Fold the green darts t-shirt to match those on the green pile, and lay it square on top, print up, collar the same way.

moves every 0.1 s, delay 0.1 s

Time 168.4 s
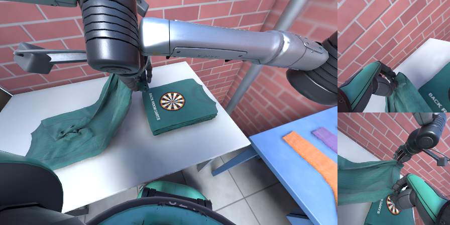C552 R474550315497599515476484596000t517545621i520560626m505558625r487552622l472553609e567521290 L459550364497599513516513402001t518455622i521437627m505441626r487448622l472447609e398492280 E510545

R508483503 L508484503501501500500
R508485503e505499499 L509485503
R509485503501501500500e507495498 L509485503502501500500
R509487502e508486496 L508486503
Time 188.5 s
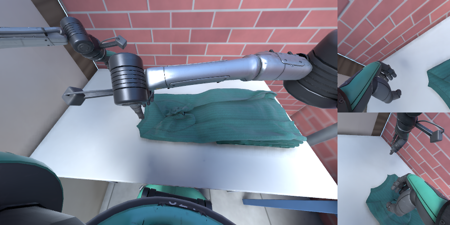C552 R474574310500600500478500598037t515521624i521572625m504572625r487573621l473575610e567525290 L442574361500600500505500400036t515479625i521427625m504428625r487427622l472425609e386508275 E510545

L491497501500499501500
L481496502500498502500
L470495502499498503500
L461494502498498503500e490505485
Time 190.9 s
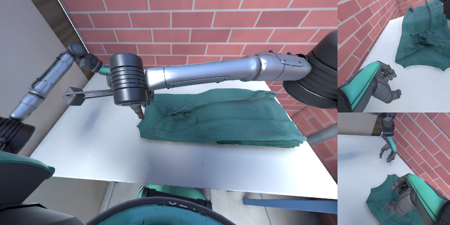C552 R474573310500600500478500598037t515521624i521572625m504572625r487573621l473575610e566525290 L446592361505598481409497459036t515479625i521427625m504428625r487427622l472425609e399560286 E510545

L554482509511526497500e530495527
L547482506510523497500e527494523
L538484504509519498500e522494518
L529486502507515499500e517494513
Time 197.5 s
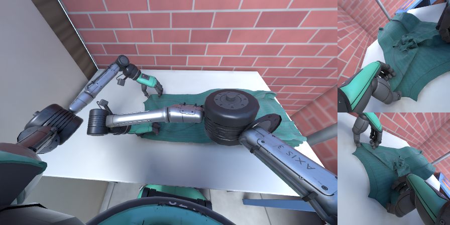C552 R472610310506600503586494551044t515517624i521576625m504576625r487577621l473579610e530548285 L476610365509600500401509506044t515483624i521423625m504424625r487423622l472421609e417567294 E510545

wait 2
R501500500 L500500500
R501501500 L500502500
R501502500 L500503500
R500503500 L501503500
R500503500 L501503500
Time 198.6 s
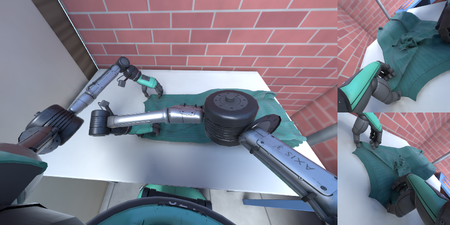C552 R472611310505600504586493551044t515518624i521576625m504576625r487577621l473579610e530548285 L477612365509600500401509506044t514483624i521423625m504424625r487423622l472421609e417567294 E510545

Rm501500500
Rt500499501 L500503500500501500500
hold
R501502500
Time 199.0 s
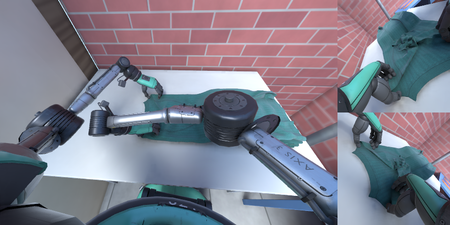C552 R472611310506600503586493551044t515518624i521576625m504576625r487577621l473579610e530548285 L476612365509600500401509507044t515483624i521423625m504424625r487423622l472421609e417567294 E510545

L500504500
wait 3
Rt499498500m499500500
Lt501500500
R500503501500500500500 L500504500499500501500
R500502501499500502500 L501503500499500504500m500500501
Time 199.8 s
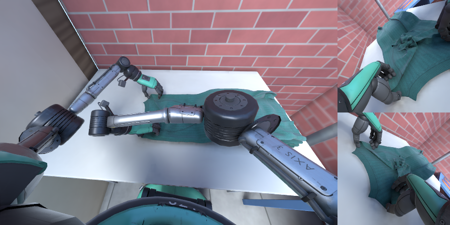C552 R472611310505600503586494551044t515518624i521576625m504576625r487577621l473579610e530548285 L476612365507600500401507507044t515482624i521423625m504424625r487423622l472421609e417567294 E510545

R501502501497500504500 L501503500499500506500
L501503500499500505500
R500502500499500502500m501500500
hold
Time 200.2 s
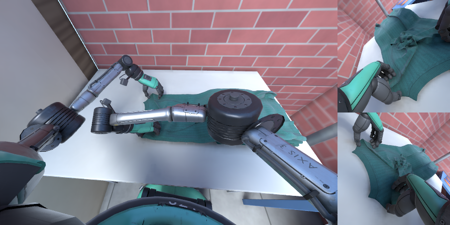C552 R472612310502600501586498551045t515516625i521576625m504576625r487577621l473579610e532548285 L477612365502600500400502507043t516483624i521424625m504424625r487423622l472421609e418566295 E510545

Rt500500499 Lt499500500m500499500
Ri500500501
Rt500501500m500501501
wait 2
Li499500500m500499501
hold
R500503500499499501500 L499504500500500502500
R500503501498499502500t500502500i500497500r500496500l500498500 L500504500t500498500i500501500m500501500r500503500l500503500
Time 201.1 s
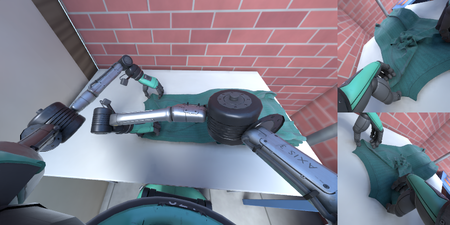C552 R472611310502600501586498551044t515517624i521576626m504576625r487577621l473579610e532548286 L477612365502600500400502507044t515483624i521424625m504424625r487423622l472421609e418566295 E510545

R501502501t501510499i500493499m500498500r500493500l500494500 Lt501488498i500506499m500503499r500506500l500506500
Rt502521496i500488498m500495499l500494500 L501504500t502476495i500512498m500506499
R501503501t503532490i499481495m500490498r500496500l500495500 Lt503465488i500519496m500510498r500504500l500504500
R501503501t503529489i499481495m500490498r500496500l500495500 L500503499t503468486i500520494m500511497r500504500l500504500
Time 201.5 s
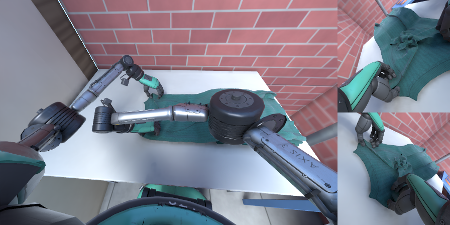C552 R473612310501600500586499552015t517538620i521565624m504571624r487570621l472573610e533548286 L477612365502600500400502507011t517459619i521434623m504431624r487429622l472427609e418566295 E510545

R501502501t501515495i500488497m500492499r500494500l500494500 L500503499t502483493i500514496m500509498r500506500l500506500
R501501501t499499501i500496500r500494500l500493500 L501503500t500498500i500507499m500505500r500507500l500507500
R501501501t499491505i500499501m500498501r500494500l500494500 L501503500t499504503i500504500m500501502
R502502501t499491504 L501503500t499506503i499503500m500499502r500503500l500503500
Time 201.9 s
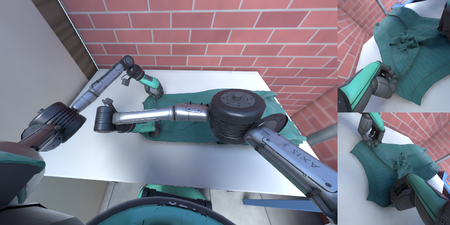C552 R474612311500600500585500552000t517546618i520558623m504563623r487563621l472565610e534549286 L478612365501600500400501507000t517453618i521439623m504439623r487437622l472435609e419566295 E510545

Rt499489504i500503501m500501501r500500501l500501500 L501504500t499510504i500499501m500497502r500499500l500499500
R501502502t499488504i501507502m500502502r500503500l500503500 L501504500t499513505i500496502m500496502r500498500l500498500
R501503502t499488503i501509502m500503502r500504500l500504500 L501504500t499513504i500494502m500495502r500497500l500497500
R502503502t499494502i501506502m500503502r500501500l500500499 L502504499t499506502m500496502r500501500l500501500
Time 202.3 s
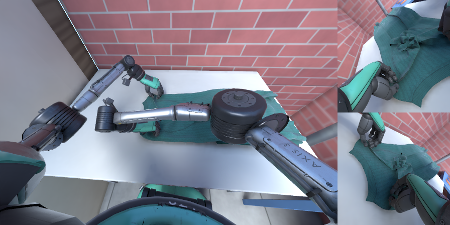C552 R474612311500600500585500552014t515533623i521559624m504563624r487564621l472566610e535548286 L479612365501600500400501507013t515467623i521440624m504438623r487435622l472433609e419566296 E510545

R503503502t500503500i500502501m500502501r500496500l500496500 L502504500t500496499i500498501m500499501r500505500l500505500
R503503502t501515496i500496499m500499500 L502504500t501485496i500503499m500502500
R503503502t503528489i499489497m500495499 L502504500t503474490i500510497m500505499
R502502502t505536480i499483493m500492497l500498500 L502504500t505466481i499517493m500508497
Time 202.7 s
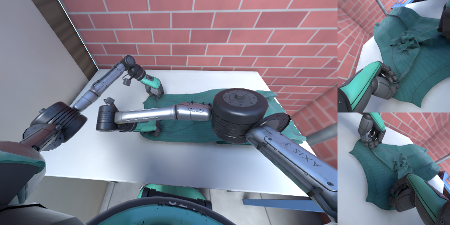C552 R475612311500600500585500552000t516546620i521556623m504560623r487560621l472563610e535548286 L479612365501600500400501507000t516455620i521442623m504441623r487440622l472438609e420566296 E510545

R502502502t504526484i499484493m500493498r500498500l500498500 L502504500t504472483i499516493m500508497r500501500l501501500
Rt505523486i499483493m500493498r500498500l500497500 Lt504472483i499517493r500502500l501502500
R502502502i500482492r500498500 L502503500i500518493m501507498
R502503501t506523486i501480492m501492498r500498500l500497500 L502504500t505472483i500519493m501507498r500502500l500502500
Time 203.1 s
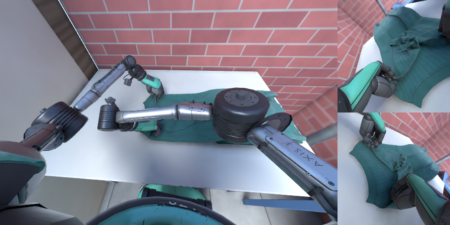C552 R475612312500600500585500552000t515551618i518557624m504558623r487558621l472560610e536548287 L480612365501600500400501507000t516454620i521441623m504443623r487442622l473440609e420566296 E510545

R503503501t506524485m501492497r500497500 L502504499t505471482i499520492m501508497r500502500l500502500
R502503501t505524485i497481492m501491497l500497500 L502504499i498521492m500508497r500502500l500502500
R502502502i494488494m500490497r500497500 Lm500508497r500502500l500502500
Rl501498500 L502504500t505470481
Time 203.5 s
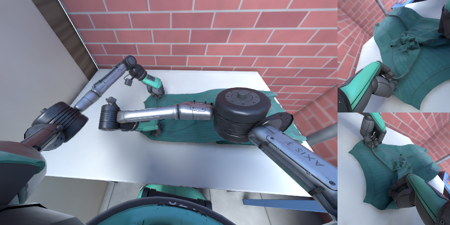C552 R476612312500600500585500552000t516555617i524548622m504558623r487555621l472557610e537548287 L481612365501600500400501507000t516454620i519441624m504445623r487444622l473442609e420566296 E510545

Rt505522486i495488494r500498500l501498500 Lt505469481i501522491m501508497r500502500l500501500
R500502501t503510494i496493497m501494498r500498500l500497500 Ll500501500
R500502500t498473514i498512506m500506504r500500501 L500504500m501508496
R500500500t499477514i498507505m500502504r500496501l500494499 L500500501500500500500m501508496l500501500
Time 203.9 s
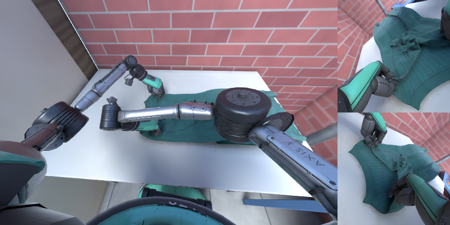C552 R476612312500600500586500552000t516566612i523546622m504550622r488552621l472554610e537548287 L481612365501600500400501507000t514454621i516441624m504445623r487446622l473444609e420566296 E510545

Ri498504504m500501504 Lt507468480
Rt501481511i499500502m500499503r500495500 Li504523490
Rt501482510i499497500m500497502 Lm500509496r500501500
Rt501483509m500496501
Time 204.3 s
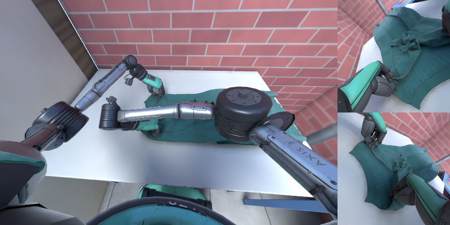C552 R476612312500600500585500552000t514563616i523552626m503549625r487547622l472549609e537548287 L481612365501600500400501507000t516453621i518441624m504445624r487446622l473444609e420566296 E510545

Rt501484508m501500500 Ll500501500
Rt503497501i497486495m501495498 Li502524490
Rt504506495i496481492m501493496
R499503499t503496501i498490496m501500499r499507501l498506502 L499501500t503479488i502516494m501502498r500495500l499495501
R499501499500500499500t502474507i499508500m500515501r499517501l497517502e498506498 L498500500t501506500i503499499m501488501r500487500l499487502
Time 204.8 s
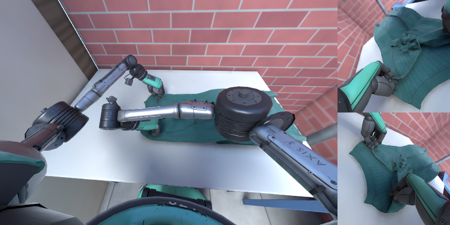C552 R476612312500600500585500552000t513562616i523549625m503547624r487548622l472550609e537548287 L481612365501600500400501507000t516453621i518441625m503446623r487446622l472444609e420566296 E510545

R498500499t501459509i499525501m499527502r500526500l500528500e498508497 L498499500t499527504i503484501m501481502r500483500l500482501
R498499499i499527501m500528502r500519500e498508497 L498498500500500499500t499532504i502482501m500482502r500481500l500483499
R498497499501500499500t502462510i500529501m500524501r502511499l501511499e497504498 L498496500t499526503i501481501m500484501l501491499
R498497498t501478502i497518498m503517500r501509499l501506499 L497496500500500499500t500510500i501488499m500490500l501493499
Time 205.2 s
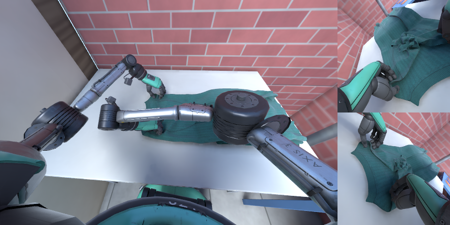C552 R476611312501600500585499552027t514530624i522571626m503572625r487571622l471576610e536550286 L481611365502600500400502507037t515479625i521426626m504428625r487426622l472425610e420566296 E510545

R497496498501501499500t501485499i498508498m502512499r500506499 L497496500i500498500m500496500
R497495498501501499500t500488499i499500500m501501500 L497496500500500499500i500503500m500501500
R496495498501500499500t500497500i501496501m499495501e494493500 L496496500
R496496499t500511500i501498501m499499501e495492501 L495496499
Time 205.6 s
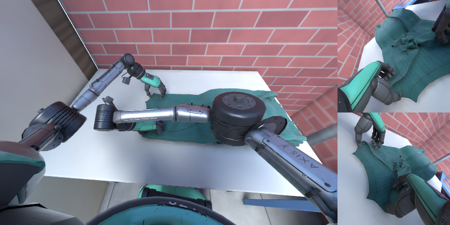C552 R475610311503600501586497551054t515512624i520580625m505583625r487578621l472580609e534549285 L479610365503600500400503507047t515484624i521421625m504422625r487423622l473420609e419566295 E510545

R496496498t501527496i500493500m500499500e495492501 L495495499500500499500i500501500
R496497498t500501500i500499500r500499500l500499500 L495496499
R496496498m500496500r500500501 L495496500
R496497498i500502500 L495497499
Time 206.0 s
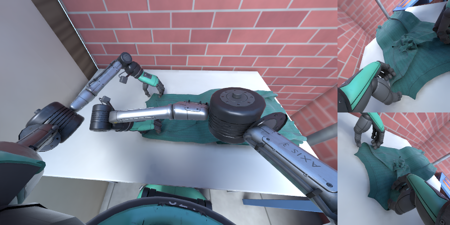C552 R473608311503600501586496552038t515525623i521576625m504580625r487578621l472580609e532547286 L477608365504600500400504507047t515484624i521423625m504423625r487423622l473420609e417566295 E510545

R497498498l501500500 L496497499
R497498499501500499500 L497498499
R498499499 L498499499
hold
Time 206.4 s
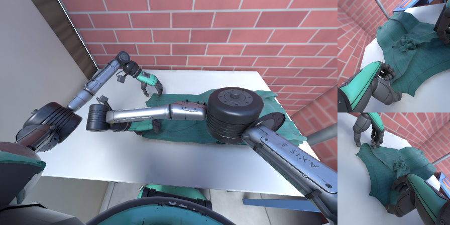C552 R472607310504600502586495552046t515517624i521577625m504577625r487578622l473579609e531547285 L476607365504600500400504507047t515484624i521423625m504423625r487423622l473420609e416565294 E510545

hold
hold
R501501500t500501500r500498500l500498500 L501501500t500499500r500502500l500502500
R501502501t500508499i500496500m500498500 L502502500500500499500t500491499i500504500m500502500
R502504502t500502500i500498500 L503504499t500498500i500502500
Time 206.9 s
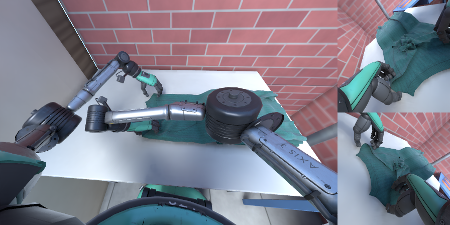C552 R472608310504600502586495552043t515519624i521576625m504577625r487577622l473578609e531547285 L476607364505600500400505507044t515482624i521424625m504423625r487424622l473422609e416566294 E510545

R502504502t500506500i500497500m500498500 L504505499t500492499i500505499m500503499
R502505501t500497500i500501500e503506499 L504505499t500502500i500499500m500501500
R502504501t500497500e503507499 L504505499i500499500
R502504501i500501500 L504505499t500504501
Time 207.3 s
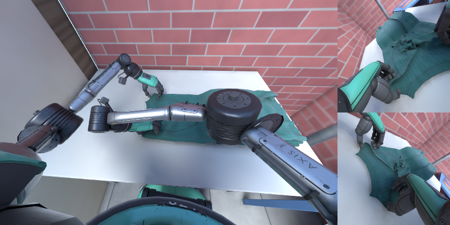C552 R473610311504600502586495551041t515520624i521575625m504575625r487576622l473578609e532549285 L477609364505600500400505507039t515480624i521425625m504425625r487424622l473422609e417566294 E510545

R501503501 L503504499500500499500
hold
R500500500
hold
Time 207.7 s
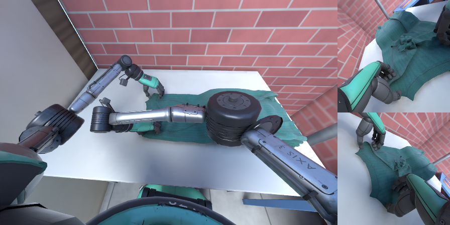C552 R473610311504600502586495552042t515518624i521575625m504575625r487576622l473578609e532549285 L478610364506600500400506507041t515482625i521425625m504425625r487424622l473422609e417567294 E510545

hold
R500501500 L501500500
R500502500 L501502500499499501500
R500503500 L501503500
R500503500 L500504500
R500503500 L500504499
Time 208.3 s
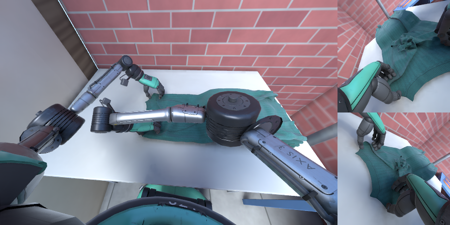C552 R473611311504600502586495551042t515518624i521575625m504575625r487576622l473578609e532549285 L478611364505600499400505506041t515482625i521425625m504425625r487424622l473422609e418567294 E510545

R500503500m500501500 L500504499
L500505500m500499500
hold
R501503500t500500501m500501501
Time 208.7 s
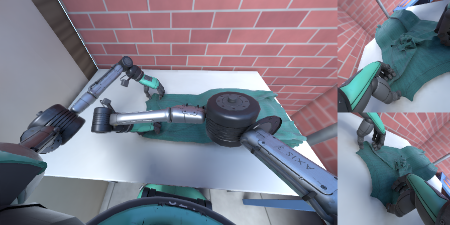C552 R473611312504600502586495552042t515519624i521576625m504575625r487576622l473578609e531550285 L478612364505600499400505506041t515482624i521425625m504425625r487424622l473422609e418567294 E510545

hold
R501503500500500500500 Li500500501m500499501
L500504500
Rt499499500
hold
Li499499500
hold
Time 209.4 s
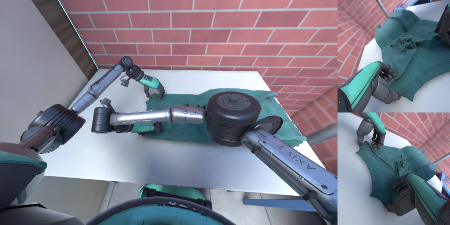C552 R473611312504600503586496551042t515519625i521575625m504575625r487576622l473578609e532550285 L479612364505600499400505506042t515482624i520425626m504425625r487424622l473422609e418567294 E510545

Rt499498500m499501500
Rt499501500i500498500m500499500r500498499l500498500 Li500502500r500502500l500502500
R501503501t500508499i500497500m500498500r500494499l500494500 L500504500500501500500t500494499i500505499m500502500r500507500l500507500
Rt501519496i500491499m500495499 L501504500t501487497i500508498m500504499
R502503502t503532490i500484497m500491498r500496500 L501504500500501499500t502476494i500513497m500507498l500505500
Rt504535485i500480494m500488497r500496500l500497500 L501504499t503468489i500518495m500509497r500503500l500503500
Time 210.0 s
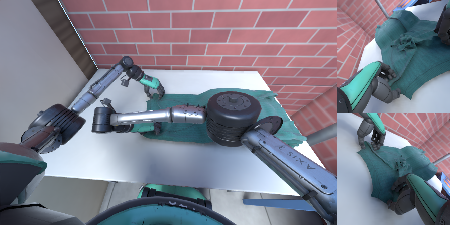C552 R473612312504600502586495552016t516537621i521566624m504570624r487571621l473572609e532550285 L479612364506600500400506507023t516469622i520432624m504430624r487431622l473429609e418567294 E510545

R501502501t502521491i500486496m500490498r500495500l500495500 L501503499500500500500t503472489i500518495m500509498r500503500l500503500
R501502501t500504500i500494499m500494500r500494500l500494500 Lt501486494i500512497m500507499r500505500l500505500
R502502501t499496503i499497500m500498501r500494500l500494500 L501503500t500494498i500509498m500504500r500505500l500505500
R502502501t499494504l500496500 L501504500t500499501i500507499m500503501r500505500l500505500
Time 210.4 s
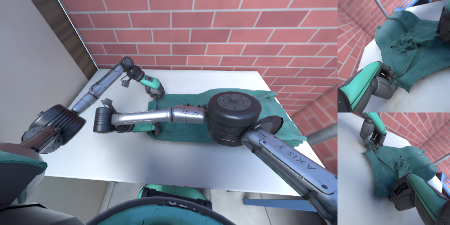C552 R474612312504600503586495552000t517548617i521561624m504562623r487564621l473566609e532550285 L480612364506600500400506507002t517455618i521439623m504437623r487436622l472434609e418568294 E510545

R502503501t499491504i500499500m500501501r500499500l500499500 L501504500t499503502i500505500m500501501r500504500l500504500
Rt499487504i500504501m500504502r500503500l500503500 L501504500t499505503i500503500r500504500l500504500
Rt498484504i500507502m500506503r500504500l500505500 Lt499505502i500502500m500500501r500503500l500503500
Rt498486504i500508502m500506503r500504500 L500505500t499506502i500500501r500503500
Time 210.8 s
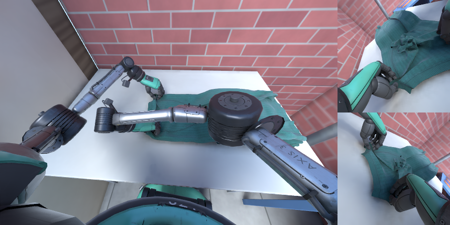C552 R474612312504600503586495552010t516537622i521562624m504562623r487565621l473567609e533550285 L480612364506600500400506507005t516460621i521441624m504439624r487441622l472439609e419568295 E510545

R501503501t499487503i500507502m500506503 Lt499506502i500499501l500501500
Rt499488503m500505503 Ll500501500
Rt499488502i501503501m500505502 Lt500503501
R500505501499500500500t499489502m500505502 Lt500502501m500499501
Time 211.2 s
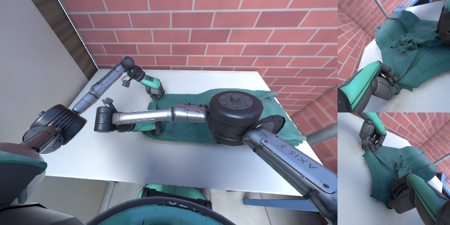C552 R474611313504600503586495551022t515530624i521568626m504565625r487567621l472569609e533549286 L480612364506600500400506507009t515465623i521442624m504439624r487443622l472441609e419568295 E510545

Ri501500500
Rt500491502i500499500
Lr500501500l500501500
Rt500491501i499499499 Lt500502501i500498501
Rt500495501i500497499m500502501l500499500
R500505500t500502499i500497499m499500500r500494500l500494500 L500505500r500499500l500499500
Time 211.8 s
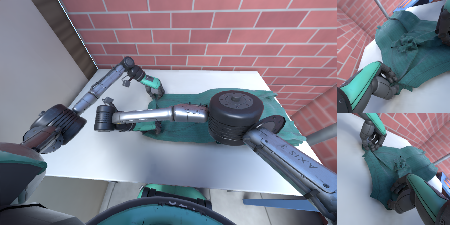C552 R474611313504600502586496551025t515527624i521566625m504566625r487567621l472569609e533549286 L480612364506600500400506507010t515466624i521442624m504439624r487443622l472442609e419568295 E510545

R501504501t502517496i500490498m500496499 Li500497501m500499501r500497500l500497500
Rt504532488i499484495m500491497 L501505500t500502501r500495500l500495500
R502503502t506540479i499479491m501489495 Lt500501501i500498501r500498500l500497500
Rt504528483i499484493m501490497r500497500l500497500 L501504500t500499500i500499501r500502500l500502500
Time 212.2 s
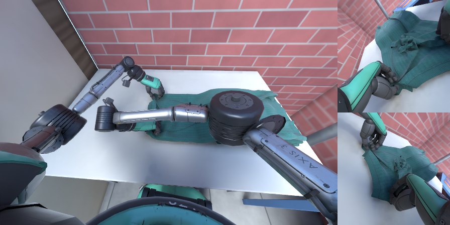C552 R475612313504600502586496552000t516550617i521556623m504559622r487561621l472563609e533549286 L481612364506600500400506507011t515466624i521442625m504439625r487439622l472437609e419568294 E510545

R502502501t504521488i499483493l500497500 L501504500t501490497i500504499m500502500r500505500l500505500
Rm500492498r500497500l500497500 L502505500t502478491i500510496m500505498
R502503501t504520487i498481492m500491497r500497500l500497500 L502504500t504469485i499516493m500508497
Rt504522487i497481492m500490497r500496500l500497500 L501504500t505465480i499520491m500509496
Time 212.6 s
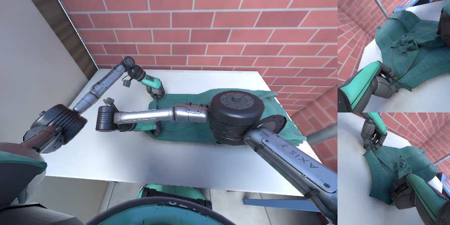C552 R475612313504600502586495552000t517552617i524555623m504558623r487557621l472559609e534549286 L481612364506600500400506507002t515459622i521443624m504442624r487444622l472442609e419568295 E510545

R501503501t504522486i496481492l500497500 L501504500t506465479
R502503501i497480491m501490497r500497500 L502504500t507465479i501522490m501509497r500501500l500501500
R502503501t504524485i500477490r500497500l500498500 Lt508465479i503523490r500502500l500502500
Rm501490496l500498500 L501505500t508464478m501509496r500502500l500502500
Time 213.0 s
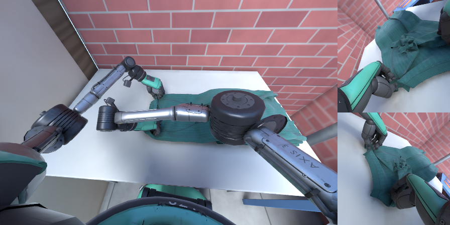C552 R476612313504600502585495552000t516551618i521556625m504556624r487554621l472556609e534549286 L482612364506600500400506507000t514458622i519442625m504444624r487445622l472443609e420568295 E510545

Rm501490496 Li501524489m500510496r500502500l500502500
Rt504525484i499477489m501489496r500499500l500498500 Lt506464478
R501503501 Li499525489
Rr500499500 L500505500r500501500l500501500
Rt504526483i497477489m501489495 Lt507463477m501510495
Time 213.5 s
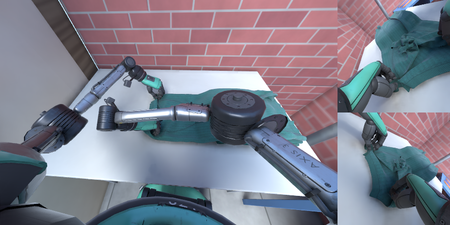C552 R476612313504600502586495552000t516551619i522555625m504556624r487552622l472553609e534549286 L482612364506600500400506507000t515458622i521443625m503445624r487447622l472446609e419568295 E510545

Rr500499500 L500505500i499525488m501510495r500502500l501502500
Lt506462477
Rm501488495r500499500l500499500
Li499526488m501510495
hold
Rr500499500
R501502500499500501500t505527482 L501503500499500501500t506462476m501511495
R502500500e504505499 L501501500499500502500
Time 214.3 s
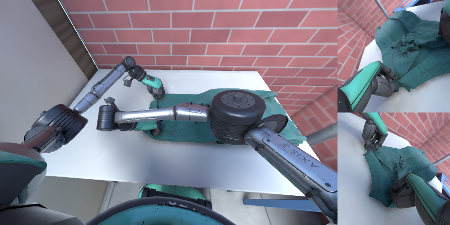C552 R476611313504600502586496552000t516551619i522555625m504556624r487551622l472552609e535549286 L482611364506600500400506507000t515458623i520443626m504445624r487449622l473447609e420568295 E510545

R502498500499500501500 L502499500500500503500
R502496499499500502500i497477488 L502497500t506461476
R503494498i497476488m501488494r500499500 L502495500500499502500
R504492498500500502500 L503493500500499503500
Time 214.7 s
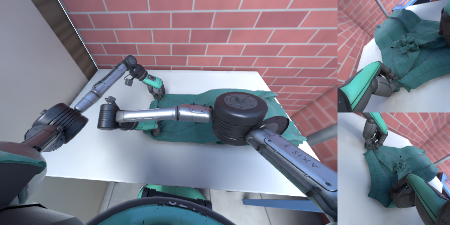C552 R477610312502600500585498552000t516552619i522555625m504556625r487551622l472552609e537550286 L482611364503600499400503507000t515458623i520443626m504445624r487449622l473447609e420567295 E510545

R504491498500501502500 L505491500500500503500r500501500
R505490498499501502500l501499500e509493504 L506490500500500503500i499527487
R506490497498500503500e511492505 L507490500500500503500
R508490498498500503500e513493505 L508490500500500504500l500501500
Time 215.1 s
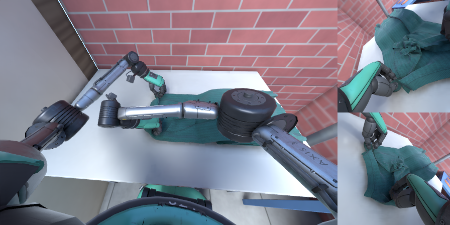C552 R478607311499600499586501551000t516552619i521556626m504556625r487550622l473552609e541548288 L484607364499600499400499506000t515458623i521443626m504445624r487450622l473447609e421565297 E510545

R509490498498501503500e514495504 L509490500500500504500
R509490498498501503500e514496503 L509490500500500504500
R509491498498501503500e513496502 L509491500501500503500
R508492498498501502500e512496502 L509492499501500503500
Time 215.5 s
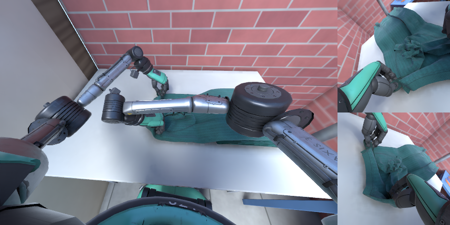C552 R482603311494600497586506550000t516552619i521556626m504556625r487550622l473551609e546546289 L488603364493600500400493506000t515458623i521443626m504445624r487450622l473448609e424563299 E510545

R507493498498501502500 L507493499500500503500
R505495499 L506494499
R503496500
hold
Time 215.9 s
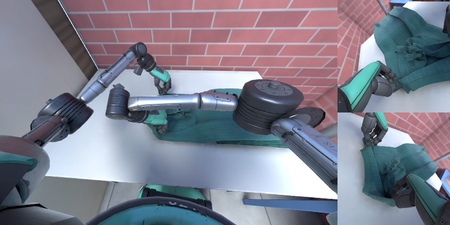C552 R484600310492600495586509549000t516552619i521556626m504556625r487550622l473551609e549545289 L490601364491600500401491506000t515458623i521443626m504445624r487450622l473448609e425562300 E510545

R500500499 L500500500
hold
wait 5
R501500501t504526483i498476488
R502500501t502516491i498482492m500492496r500502500l499503500
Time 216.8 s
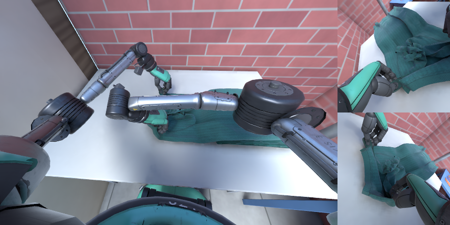C552 R484601310493600495586509549000t516552619i521556626m504556625r487550622l473551609e549545289 L490601364491600500401491506000t515458623i521443626m504445624r487450622l473448609e425562300 E510545

R503500501t500497501i499495497m500499499r500507500l499506500
R503499501t499485505i501501499m500502500r500508500l500507500
R502499501t499479506i502504500m501507501r501509500l500509500
R502499501t500484505i501503501m500505501r500504500l500505500
